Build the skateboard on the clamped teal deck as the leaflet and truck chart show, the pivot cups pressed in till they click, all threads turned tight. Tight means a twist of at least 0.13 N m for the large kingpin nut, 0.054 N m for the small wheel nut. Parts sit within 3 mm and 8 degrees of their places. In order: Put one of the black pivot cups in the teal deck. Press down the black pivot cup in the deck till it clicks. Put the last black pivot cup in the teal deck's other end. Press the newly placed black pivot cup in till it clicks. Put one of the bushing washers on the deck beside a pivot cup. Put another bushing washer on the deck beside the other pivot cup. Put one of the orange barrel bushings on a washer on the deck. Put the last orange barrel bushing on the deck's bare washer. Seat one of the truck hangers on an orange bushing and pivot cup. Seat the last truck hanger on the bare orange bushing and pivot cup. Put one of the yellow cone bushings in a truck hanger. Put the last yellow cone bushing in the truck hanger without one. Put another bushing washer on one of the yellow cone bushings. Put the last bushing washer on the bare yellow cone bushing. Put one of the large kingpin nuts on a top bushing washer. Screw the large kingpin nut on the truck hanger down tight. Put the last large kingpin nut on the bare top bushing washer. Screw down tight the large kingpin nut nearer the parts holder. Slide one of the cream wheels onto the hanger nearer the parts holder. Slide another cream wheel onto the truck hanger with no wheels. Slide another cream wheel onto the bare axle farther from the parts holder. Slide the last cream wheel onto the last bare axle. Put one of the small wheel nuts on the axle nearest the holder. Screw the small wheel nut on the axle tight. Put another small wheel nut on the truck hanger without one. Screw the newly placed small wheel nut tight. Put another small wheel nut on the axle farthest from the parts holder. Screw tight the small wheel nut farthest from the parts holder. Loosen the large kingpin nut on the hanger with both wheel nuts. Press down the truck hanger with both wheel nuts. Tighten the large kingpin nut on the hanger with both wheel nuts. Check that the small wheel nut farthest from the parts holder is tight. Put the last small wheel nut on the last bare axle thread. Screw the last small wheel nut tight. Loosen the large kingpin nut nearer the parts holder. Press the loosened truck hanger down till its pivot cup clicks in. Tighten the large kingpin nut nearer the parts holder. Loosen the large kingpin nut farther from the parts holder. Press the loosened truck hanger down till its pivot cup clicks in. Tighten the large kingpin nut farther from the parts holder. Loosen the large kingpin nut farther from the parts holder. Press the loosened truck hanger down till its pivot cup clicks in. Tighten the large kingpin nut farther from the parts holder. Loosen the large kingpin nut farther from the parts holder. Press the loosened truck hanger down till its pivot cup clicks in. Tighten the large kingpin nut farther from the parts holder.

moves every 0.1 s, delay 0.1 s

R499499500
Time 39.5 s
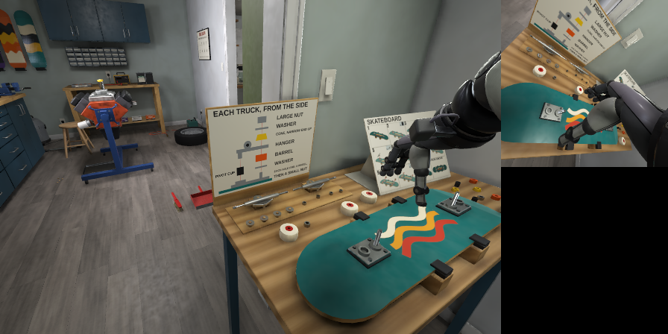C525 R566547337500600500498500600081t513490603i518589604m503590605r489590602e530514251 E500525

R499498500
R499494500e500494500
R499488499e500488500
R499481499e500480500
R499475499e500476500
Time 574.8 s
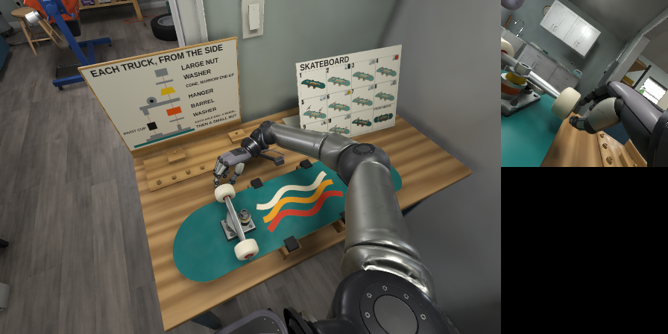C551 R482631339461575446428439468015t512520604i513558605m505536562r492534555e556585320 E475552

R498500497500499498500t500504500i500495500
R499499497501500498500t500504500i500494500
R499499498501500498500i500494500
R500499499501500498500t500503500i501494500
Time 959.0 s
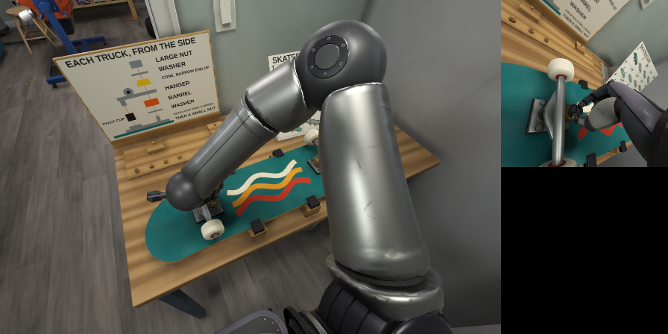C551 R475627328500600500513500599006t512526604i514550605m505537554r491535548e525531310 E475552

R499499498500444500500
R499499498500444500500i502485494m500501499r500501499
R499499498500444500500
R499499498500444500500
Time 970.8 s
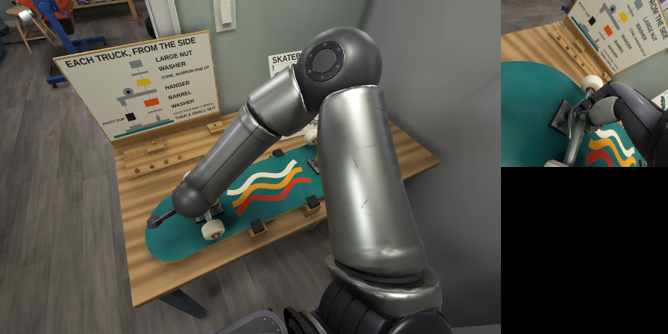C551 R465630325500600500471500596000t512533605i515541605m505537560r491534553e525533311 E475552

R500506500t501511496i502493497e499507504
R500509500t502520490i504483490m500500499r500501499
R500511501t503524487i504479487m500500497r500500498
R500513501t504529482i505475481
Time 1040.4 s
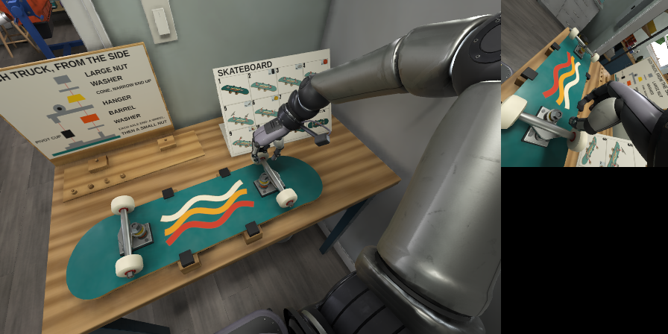C551 R511610345500600501402500482017t513519604i513559605m505536562r492534555e558522298 E475552

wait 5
R499499500
hold
hold
hold
R499512499
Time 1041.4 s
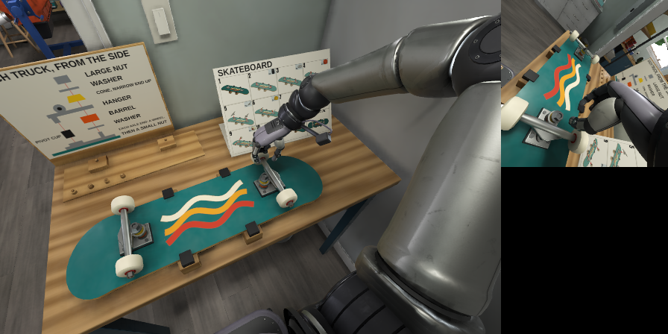C551 R511610345500600500402500482017t513519604i513559605m505537562r492534555e558522298 E475552

R499524499t500506499i500494499m500500499r500500499
R499534499t500501500i499500500m500501500r500500501
R499535500t501508499i501493499m500500499r500500499
R499525499t500498501i500502501m500500501r500500501
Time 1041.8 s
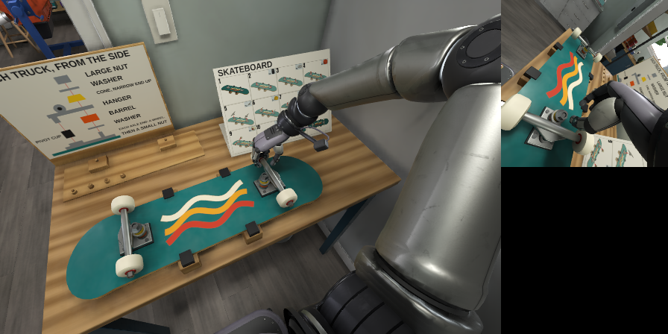C551 R511616345500600500402500482012t513522604i513556605m505537562r492534555e558525301 E475552

R499513499501500499500t500498501
hold
hold
R500499499500500500500
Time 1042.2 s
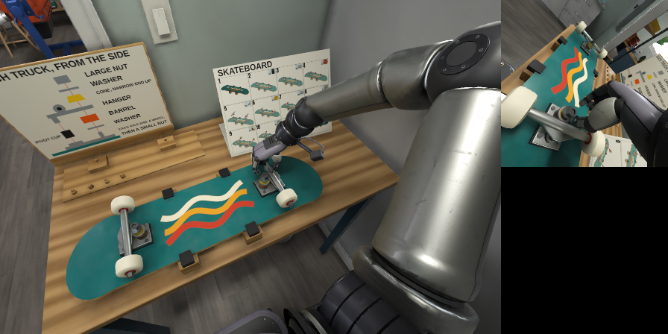C551 R511622345500600500402500482014t513521605i513558606m505537563r492534556e558528304 E475552

hold
hold
R499503499
R498506499500503500500
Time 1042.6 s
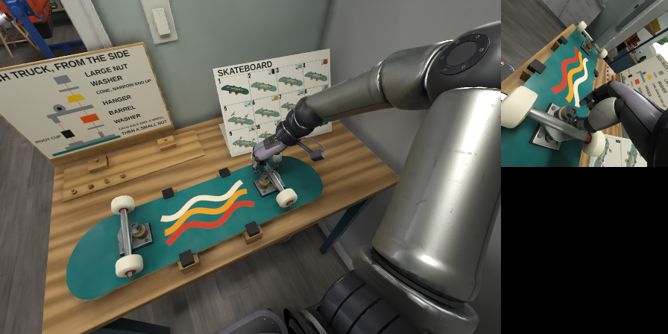C551 R511622345500600500402500482015t513520605i513558606m505537563r492534556e558528304 E475552

R498507500500521500500
R498506500500542500500
R499503500500558500500
R500500499500565500500
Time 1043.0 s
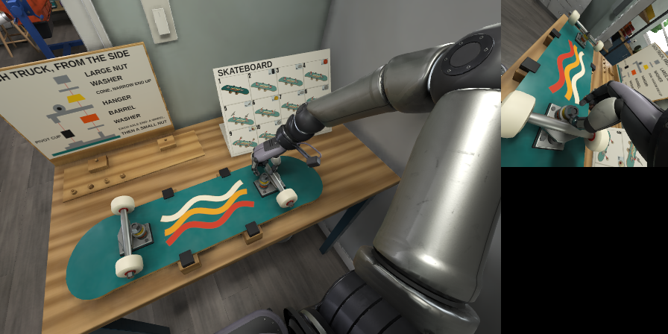C551 R510625345500600500400500501015t513520605i513558606m505537563r492534556e560528302 E475552

R501499499500566500500
R501499499500567499500e509496490
R501500499501567499500e505502499
R502500498500567499500
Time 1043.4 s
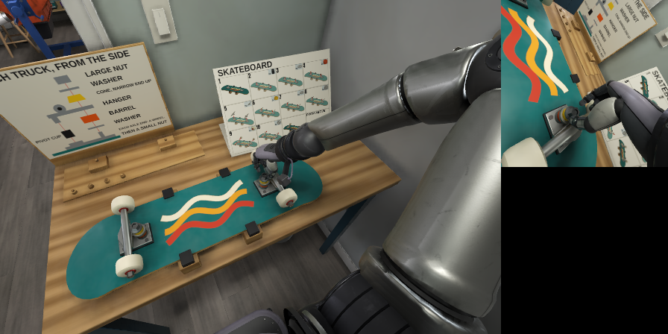C551 R510625346499600499428500569015t513520605i513558606m505537563r492534556e563524297 E475552

R502500498500566499500
R501499499501566499500
R500499500501566499500e456499520
R499499500501567499500
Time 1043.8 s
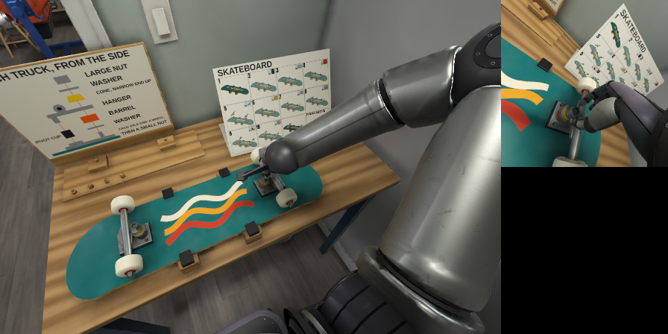C551 R511625345499600499496501600015t513520605i513558606m505537563r492534556e558525301 E475552

R499500499500567499500
R499500498500566499500
R499500497500566500500
R499499497500566500500
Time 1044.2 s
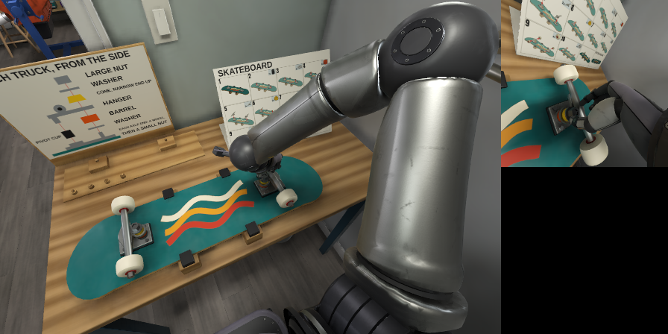C551 R511625345500600500567500574015t513520605i513558606m505537563r492534556e543526307 E475552

R499499497500567500500
R499499498499567500500
R498500498499566500500
R498500499499566500500
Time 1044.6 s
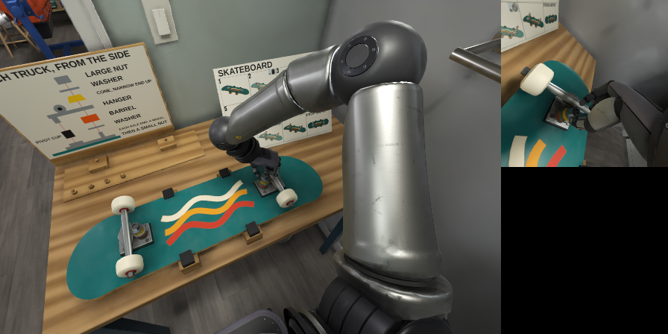C551 R511625345499600500600501507015t513520605i513558606m505537563r492534556e535532312 E475552

R499500499500566500500
R499500499500563500500
R499502498500545500500
R499505498
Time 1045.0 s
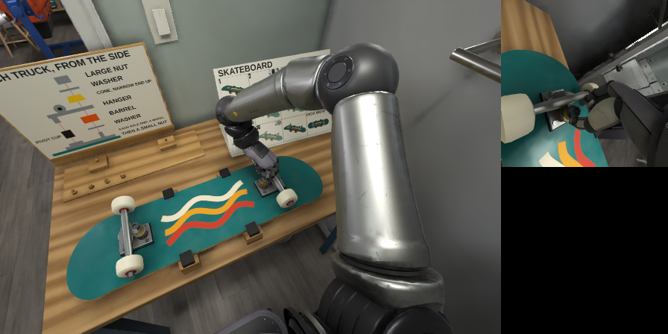C551 R511625345499600500577501436015t513520605i513558606m505537563r492534556e534539316 E475552

R499505498500508500500
R499503499500502500500
hold
hold
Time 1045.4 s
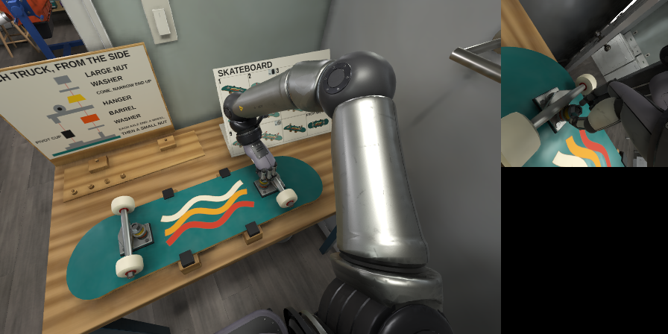C551 R511627345500600500562500421015t513520605i513558606m505537563r492534556e535542317 E475552

R500499499
hold
hold
R499500498500499500500t500506500i500494500
R499500497
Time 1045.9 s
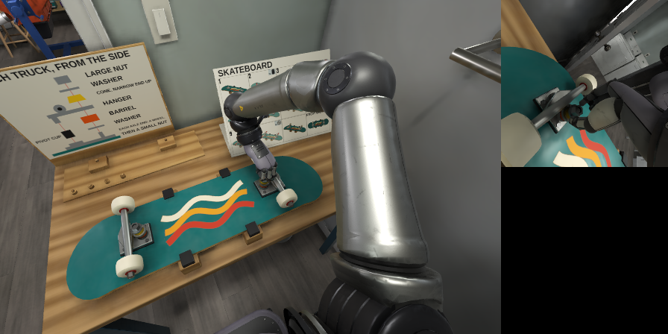C551 R511627345499600500561500421015t513520605i513558606m505537563r492534556e535542317 E475552

R499501497500498500500t500506500i500493500
R500500498500498500500t500506500i500493500
R500499498500497500500t500501500
R500499499500496500500t501514496i502486495m500500499r500500499
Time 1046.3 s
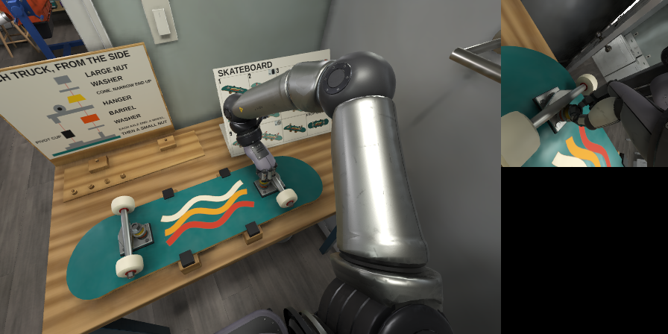C551 R511627344499600500563500422007t513525605i513552607m505537563r492534556e535542317 E475552

R499500499500490500500t503527488i505474486m500500497r500500497
R499500499500482500500t505536480i508467478
R499499499501474500500t504535481i507467479m500500497
R500499499501472500500t503535481i507466479m500500497r500500498e493490494
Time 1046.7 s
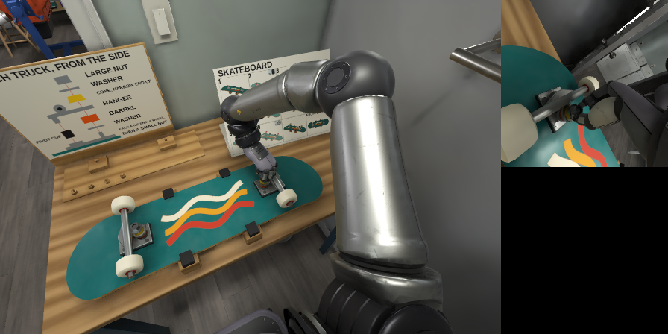C551 R511627344499600500573500431004t515527604i513550605m505537560r492534553e535541317 E475552

R500499499501478500500r500500498
R500499500500488499500t500534482m500500497r500500498
hold
Rt498534482m500500497r500500498
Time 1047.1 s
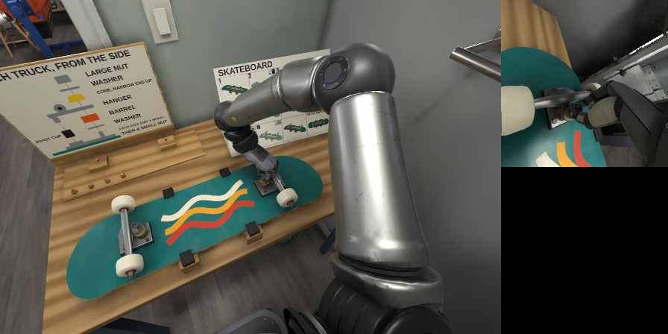C551 R511627344500600500586500450004t518527604i513550605m505537557r492534551e533538316 E475552

R501499500
hold
Rt497534482m500500498r500501498
hold
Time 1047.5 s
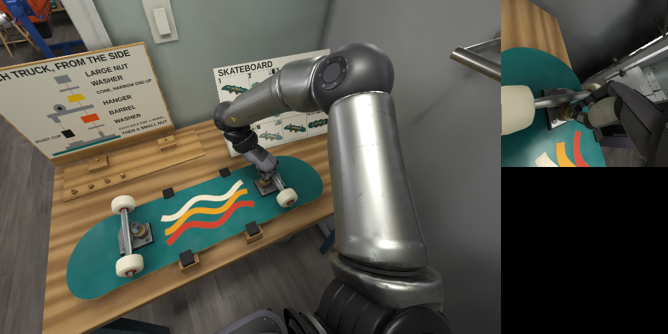C551 R511627344500600500587500450004t518527604i513550605m505537555r492534550e532538315 E475552

R501499500500499500500
R501499500500495500500
R501499500500491500500t496534482i507465479m500501499r500501499
R500499500501492500500
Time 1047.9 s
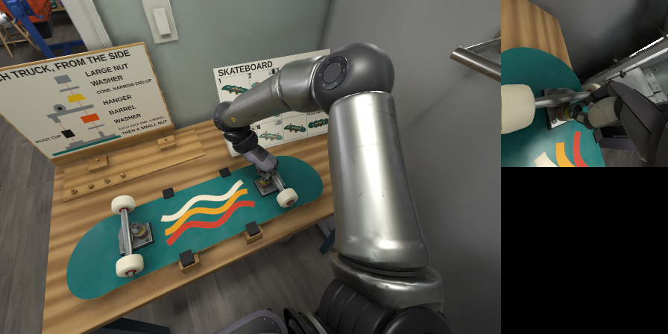C551 R511627344500600499588500452004t518527604i513550605m505537553r492535548e533538315 E475552

hold
hold
Rt494534482i507465478
hold
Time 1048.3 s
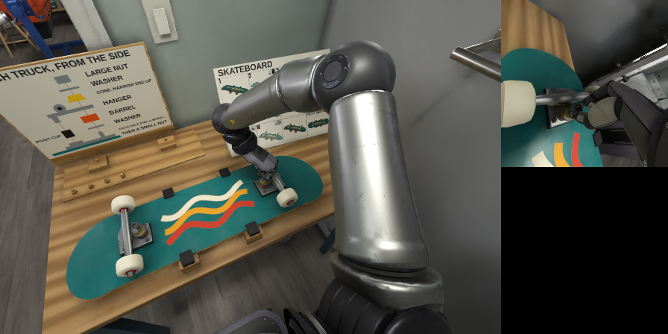C551 R511627344500600500590500457004t518528604i513550606m506538553r492536547e532538315 E475552

hold
R501499500500495500500
R501499500500491500500
R501499500500491500500
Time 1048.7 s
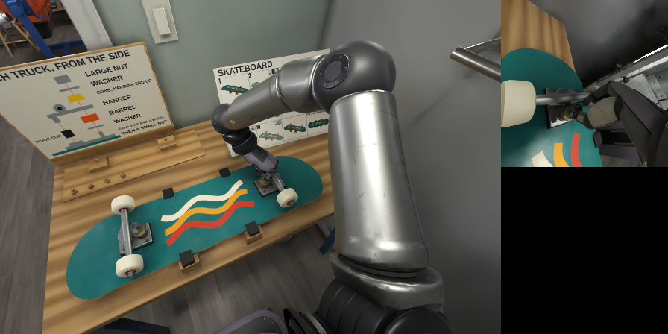C551 R511627344500600500591500459004t518528604i513550606m506538553r492536547e532537315 E475552

Rt493534482i507464477
hold
hold
R500499499500494500500
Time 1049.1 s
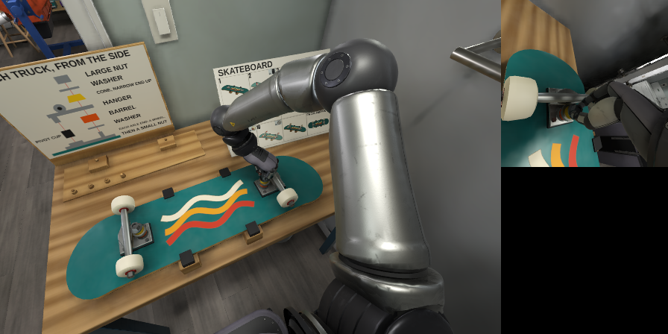C551 R511627344500600500594500465004t515527604i513550606m506538553r492536547e532537315 E475552

R500499499500490500500
hold
Rt510532484i505467479
R496498494500498501500t517530486i504471481
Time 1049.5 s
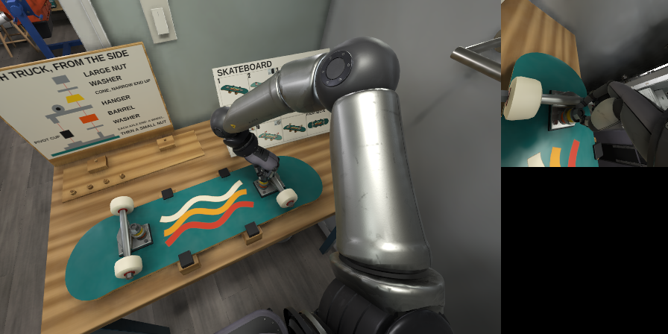C551 R511627345500600500596500473000t496532601i516544604m505538553r492536547e532536313 E475552

Rt521529487
Rt521530486i505471481
hold
R495498494499497501500t520529487i504472482
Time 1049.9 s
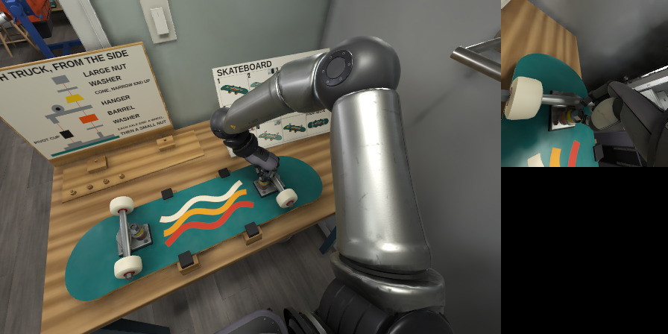C551 R511627345500600501597500474000t495533600i516544605m505538553r492536547e532536313 E475552

R496498494499482501500t520526490i504474484
R496498494499464501500t519524491i503476486
R496498494499451501500t519523492i503477487
R497498493499445500500t518522492i503478487
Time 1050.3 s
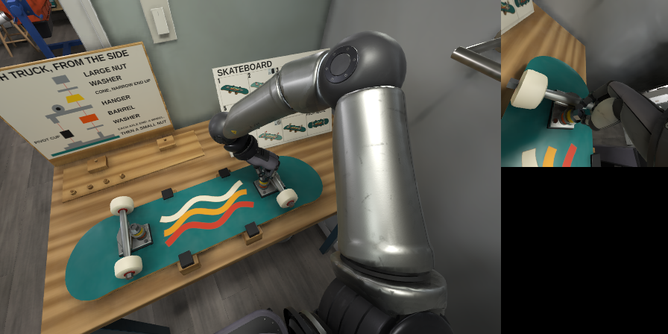C551 R511627345500600501600500497000t496532601i516544605m505538553r492536547e532534312 E475552

R497498493499444500500i503478488
R498498493499443500500t516522492
R499498494498443500500t516521493i503478488
R500498494499443500500
